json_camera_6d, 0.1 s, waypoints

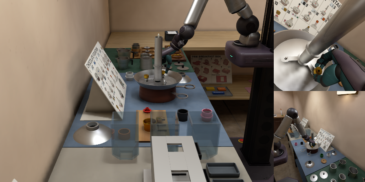R 139 -107 1581, 0 92 38, -99 -5 12, 18, tips 14 30 125, 24 62 125, 6 63 125, -11 43 56, -22 42 51. Base. Camera 642, -1 -92 -39
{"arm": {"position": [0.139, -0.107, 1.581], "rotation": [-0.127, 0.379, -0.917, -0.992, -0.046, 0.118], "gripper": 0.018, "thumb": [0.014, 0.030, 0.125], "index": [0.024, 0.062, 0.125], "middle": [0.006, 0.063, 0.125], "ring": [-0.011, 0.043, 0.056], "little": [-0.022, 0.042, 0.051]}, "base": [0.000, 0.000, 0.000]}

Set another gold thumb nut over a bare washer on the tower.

{"arm": {"position": [0.138, -0.107, 1.581], "rotation": [-0.715, 0.270, -0.645, -0.699, -0.278, 0.659], "gripper": 0.003, "thumb": [0.017, 0.048, 0.119], "index": [0.023, 0.055, 0.123], "middle": [0.006, 0.054, 0.122], "ring": [-0.011, 0.043, 0.056], "little": [-0.021, 0.041, 0.051]}, "base": [0.000, 0.000, 0.000]}
